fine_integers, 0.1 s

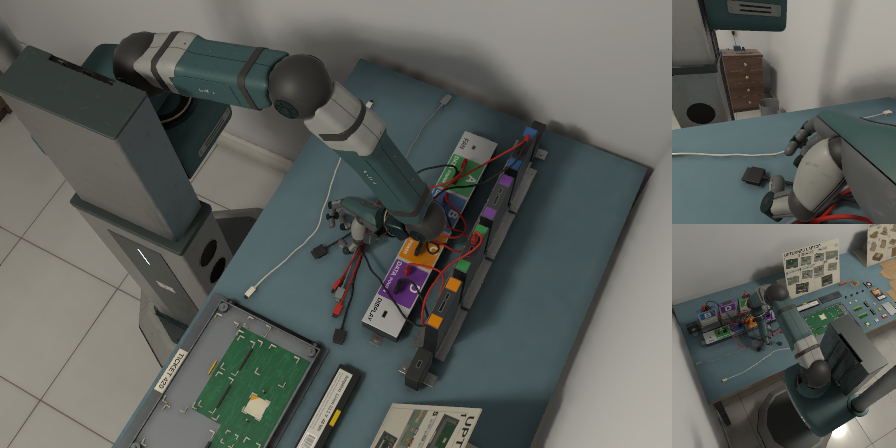R 30 -366 38, -49 39 -78, 63 78 0, 19, tips 17 23 106, 17 70 108, 6 44 75. Base. Camera -516 -762 1431, 37 26 -89, 45 -89 -7
2956,-36575,3828,-8269,-23493,-2885,1859,1703,2342,10632,1680,7018,10796,634,4384,7467,0,0,0

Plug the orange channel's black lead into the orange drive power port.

2702,-36355,3442,-8222,-23747,-2799,1900,1695,2323,10634,1678,7014,10710,645,4372,7475,3,0,-4
